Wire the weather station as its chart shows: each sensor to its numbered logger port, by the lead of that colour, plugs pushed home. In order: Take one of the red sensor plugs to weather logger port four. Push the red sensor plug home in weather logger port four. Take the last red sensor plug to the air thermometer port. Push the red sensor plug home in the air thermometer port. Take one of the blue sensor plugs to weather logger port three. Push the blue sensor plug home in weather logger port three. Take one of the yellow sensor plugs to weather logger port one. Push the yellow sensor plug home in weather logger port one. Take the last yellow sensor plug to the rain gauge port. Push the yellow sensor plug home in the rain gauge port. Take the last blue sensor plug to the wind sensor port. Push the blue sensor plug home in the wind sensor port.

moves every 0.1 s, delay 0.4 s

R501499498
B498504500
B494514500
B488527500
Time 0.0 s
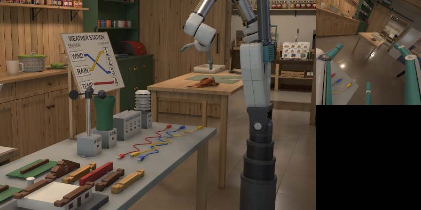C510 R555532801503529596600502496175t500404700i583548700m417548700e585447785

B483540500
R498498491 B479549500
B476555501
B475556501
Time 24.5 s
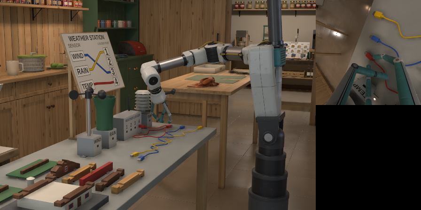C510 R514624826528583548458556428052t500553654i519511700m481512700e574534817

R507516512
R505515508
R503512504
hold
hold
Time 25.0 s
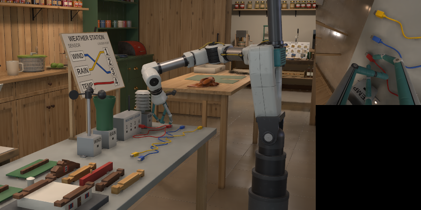C510 R515627829528583548459556428052t500553654i519511700m481512700e576536818

hold
hold
Ri491494500m510494500
Ri488492499m512492499
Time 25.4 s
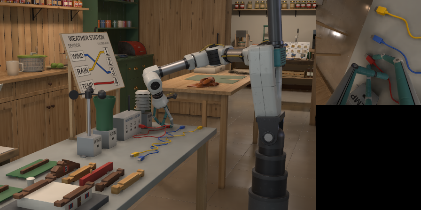C510 R516631831528583548459556428052t500553654i519511700m481512700e576538818

Ri487492498m513492498
Ri485493496m516492496
Ri484495496m516494495
Ri485497496m516497495
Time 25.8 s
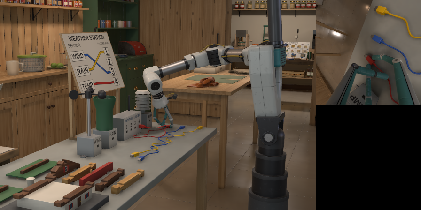C510 R516631831528583548459556428043t500553654i514507700m487507700e576538818

Ri485499496
hold
hold
hold
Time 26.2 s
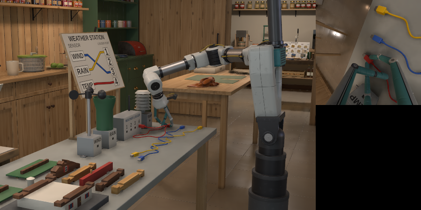C510 R516631831528583548459556428040t500553654i513502701m488502701e576538818

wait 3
R501490499501497500500
R501483499501492500500
R501480498500483500500
R501483497500475500500
R501486497500470499500
R501488496500467499500
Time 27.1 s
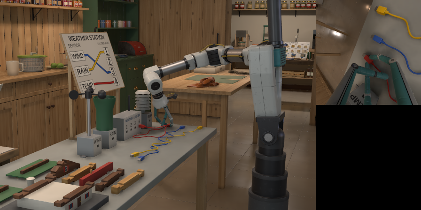C510 R516629831526583550462556426040t500553654i513503701m488502701e577536818

R500488496500466499500e529486513
R499489495500466500500
R498490495500466500500
R497492494500466500500
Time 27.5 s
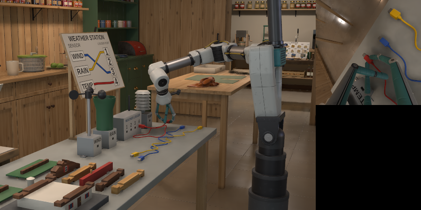C510 R515625831511583555484556419040t500553654i513503701m488502701e584532822

R496494495500466499500
R495495495501466500500
R494497495500466500500e535496509
R494498495500466500500
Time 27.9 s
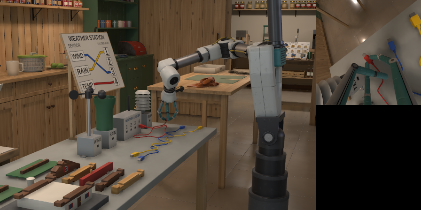C510 R513622830490583555516556419040t500553654i513503701m488502701e594528826

R494499495500466500500
R494499495500466500500
R494500496500465500500
R493500497500465500500
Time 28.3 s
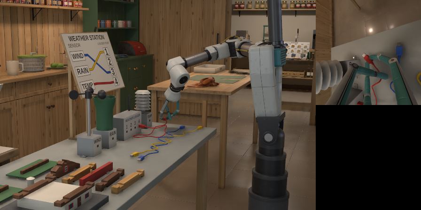C510 R509621828469583547548556432040t500553654i513503701m488502701e605527829

R493501498500465500500
R492501498500467500500e524502502
R490503499500474501500
R488503500500483501500
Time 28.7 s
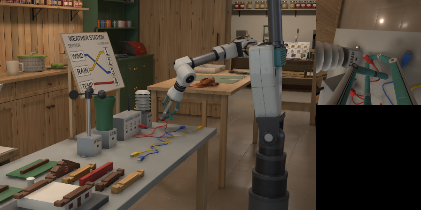C510 R507622826456583534568555452040t500553654i513503701m488502701e616528831

R490503500500491501500
hold
hold
hold
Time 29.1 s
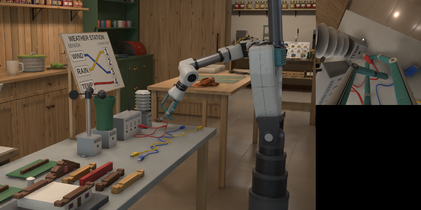C510 R503623825448583519579555475040t500553654i513503701m488502701e621529832

hold
hold
hold
R499499498501499499500
R496499499
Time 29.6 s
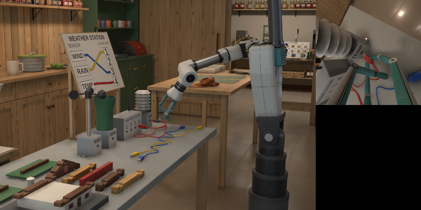C510 R501624825447583517580556477040t500553654i513503701m488502701e620529832

R495499499
R495499500500499499500
R496498500
R496498500
R495498500
R494498501
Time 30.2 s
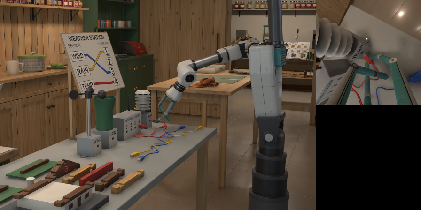C510 R500624825447583517581555479040t500553654i513503701m488502701e618529832

R494498502
R494497502
R493497501
R493497501
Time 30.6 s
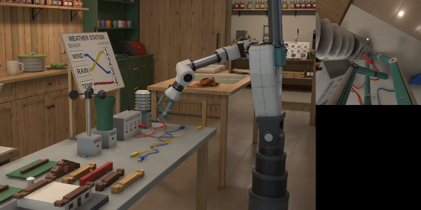C510 R498624826448584516581555479040t500553654i513503701m488503701e617529832

hold
hold
hold
Ri507504500m493504500
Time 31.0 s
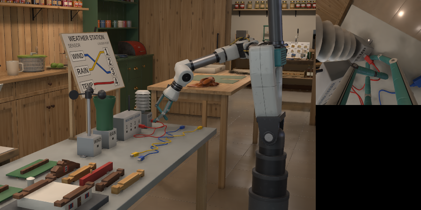C510 R497624827448584516581554479041t500553654i512506701m488505701e615529831

Ri511506500m489506500
Ri511506500m489506500
Ri505503500m495503500
Ri498500499m502500499
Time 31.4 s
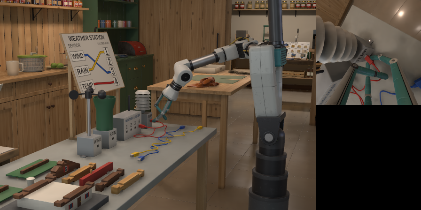C510 R497624827448584516581554479041t500553654i513506701m487506701e615529831

Ri496498499m504499499
hold
hold
hold
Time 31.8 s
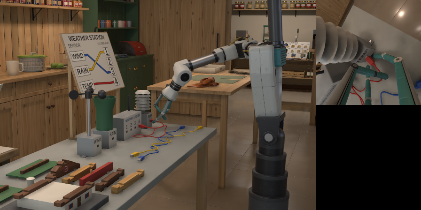C510 R496623827448584516581555479057t500553654i523513701m477512701e615529831

R505501497502503505500
R510503495503505511500
R515504493505506516500
R516504492505507518500
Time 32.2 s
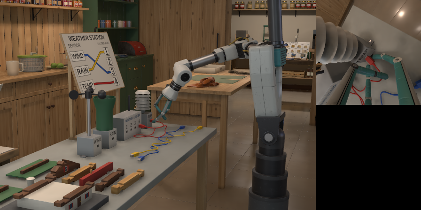C510 R496623827448584516581555479053t500553654i520511700m480511700e615529831

R515503492505506518500
R512503492504506516500
R509501494503504511500
hold
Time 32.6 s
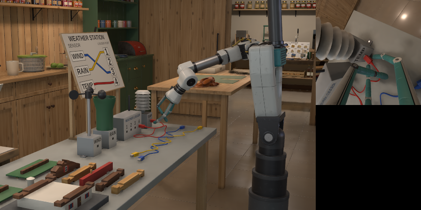C510 R499625826438575523571566477053t500553654i520511700m480511700e622532832

hold
hold
hold
hold
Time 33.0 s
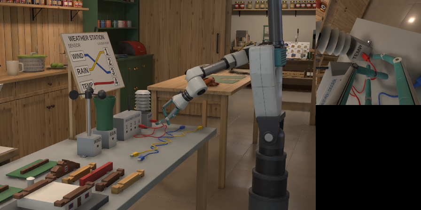C510 R502625825430565529560576476053t500553654i520511700m480511700e627536832

Ri487493499m513493499
hold
Ri487493498m513493498
hold
Ri490495497m510495497
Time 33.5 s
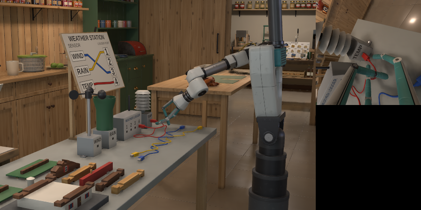C510 R502625825429564529560577476041t500553654i512507700m488507700e627536832

R500498499i486494495m515493496
Ri482492493m517493495
Ri480493492m519494493
Ri479496492m520495492
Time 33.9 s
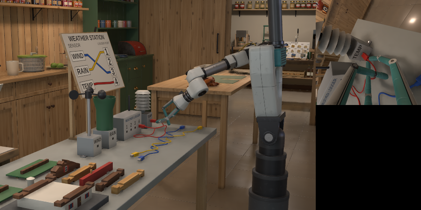C510 R502625825429564529560576476034t500553654i508503700m492503699e627536832

Ri477498492m521497492
hold
hold
R497498501500500501500
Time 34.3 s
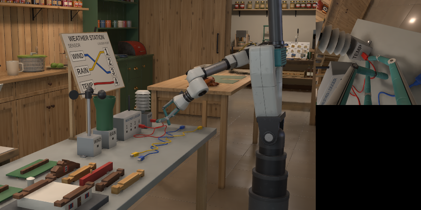C510 R502625825429565529560576476032t500553654i507502699m494502699e627536832

R495497502
R493496502
R492496502e493496500
R490496503
R489497503
R489496504i494493496m508494496
R489496504i491488494m512489494
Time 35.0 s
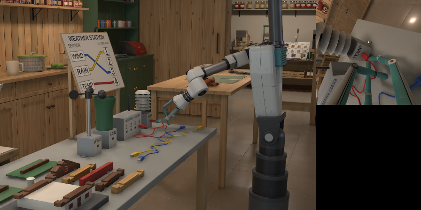C510 R501625825429564529560576476033t500553654i507504700m493504700e627536832

R489496504i489483493m514485492
R490496504i487481492m514483492
R491497503m515485492
Ri485487493
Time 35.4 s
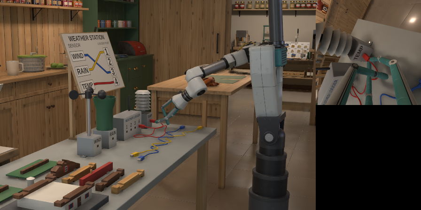C510 R500624825429565529560576475037t500553654i508507700m492507700e625535832

R491495503
hold
hold
R496496501
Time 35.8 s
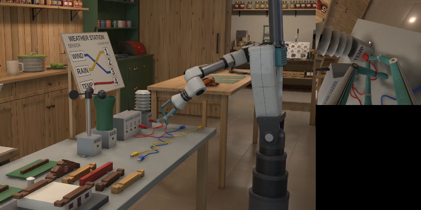C510 R499625826430565529560576475035t500553654i509502698m492503698e624535832

R500497500
R502497499
R504497498
hold
Ri493505500m507505500
Ri490512501m509511501
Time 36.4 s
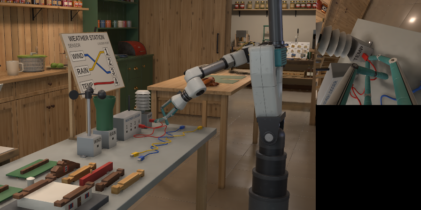C510 R500625826429565529560576476034t500553654i509499698m492499698e625535832

Rm510512501
Ri486509498m513509498
Ri484504495m515504495
Ri505511499m495510499
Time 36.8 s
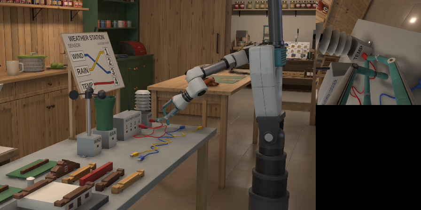C510 R500624825429564529559577476032t500553654i506504700m494504700e626535832

Ri506508498m495508498
Ri507505498m493506498
Ri513502500m488503500
Ri509499501m490499501
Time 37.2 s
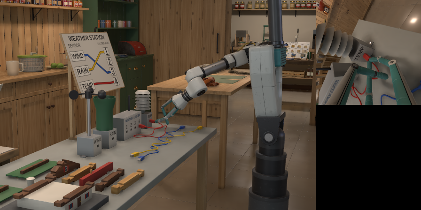C510 R500624826429564529559577476036t500553654i506508700m494508700e626535832

Ri505498501m495498501
Ri500497501m499498501
Rm500498501
Rm500499500
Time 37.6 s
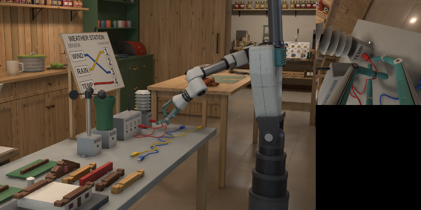C510 R500625826429564529559577476054t500553654i520514699m481513699e626535832

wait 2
R507485496
R514473494500502500500
R518469492498511499500
R518474491496523498500e494493501
R515481491494531498500e471494499
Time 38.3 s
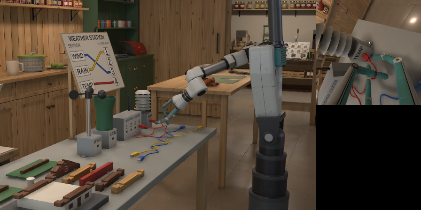C510 R501625826429564529559577476052t500553654i519511700m481511699e627535832

R513485491493536498500
R514489492493538498500
R515492493493538497500
R516495494494538497500
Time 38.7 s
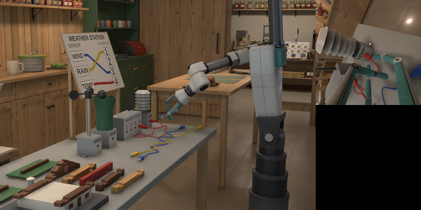C510 R506616824434566537556575466052t500553654i519511700m481511699e627533832

R516496494494538497500e453501492
R516498495494539497500e455502491
R515500495493539497500e460503491
R515502496493538497500e464505490
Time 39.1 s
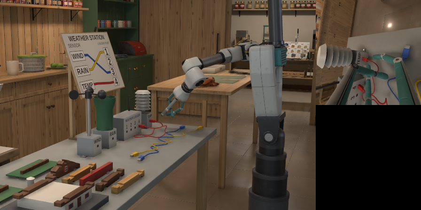C510 R513614823457572555536570437052t500553654i519511700m481511699e613532831

R515504496493538497500
R514506497493538497500
R513508498493538497500
R513511499493537497500
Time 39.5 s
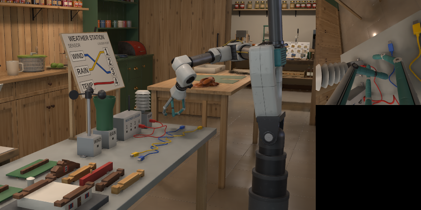C510 R518614823482576562511564424052t500553654i519511700m481511699e599533828

R513513498494535497500
R515518497496526498500
R516520496
R513515497
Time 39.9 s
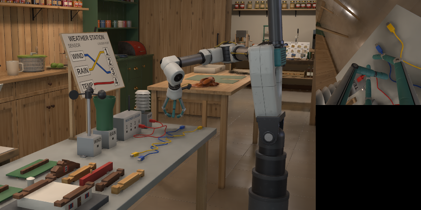C510 R525617822510581557480558421052t500553654i519511700m481511699e591537825

R508508498
hold
hold
hold
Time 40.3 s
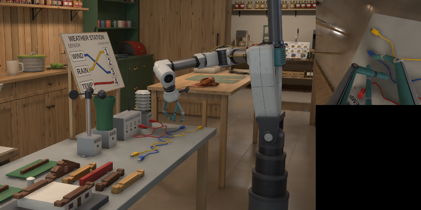C510 R530623821526583549460555427052t500553654i519511700m481511699e589541824

hold
R503502505
R506507510
R508513513500501500500
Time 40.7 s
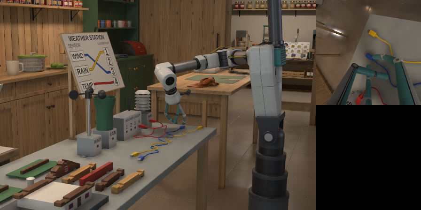C510 R532624821526583549460555427052t500553654i519511700m481511699e590541824

R507516511
R505515507
R502512503
R501506501500500500500
hold
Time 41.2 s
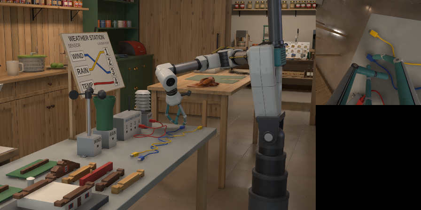C510 R533627824527583548460555427052t500553654i519511700m481511699e592543825

hold
R501499498
hold
hold
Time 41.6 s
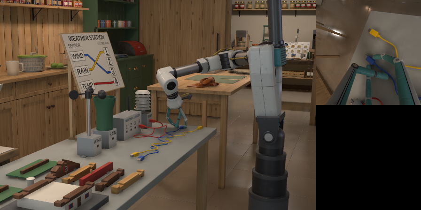C510 R534631826527583548460555427052t500553654i519511700m481511699e592544825

hold
Ri490494500m510494500
Ri488493499m511493500
Ri487492498m512493499
Ri485492496m514493497
Ri485494496m516495496
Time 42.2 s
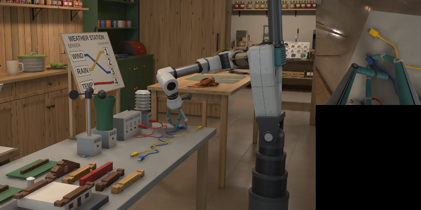C510 R534631826527584548460555427048t500553654i517510700m483510699e593544825

Ri485498496
Ri486500496m515498496
Ri485500496
hold
